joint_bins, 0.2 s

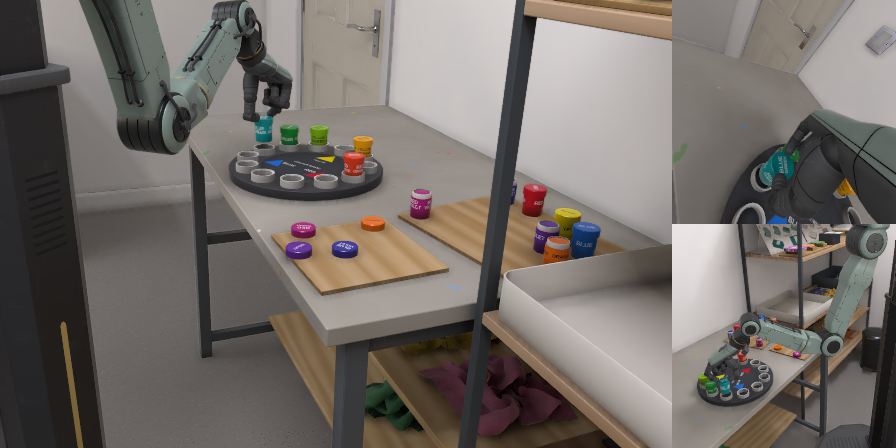R joints -14 14 105 -9 -83 14, 641 130 897, 0 0 -100, 100 -2 0, 21, tips 23 28 130, 23 82 131, 8 54 76, -13 51 68. Torso joints 664. Base. Camera -564 -766 1273, 80 46 -39, 51 -86 3

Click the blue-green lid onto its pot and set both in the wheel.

128 125 121 128 138 129 15 128 128 128 128 128 128 128 128 128 128 128 128 128 128 128 128
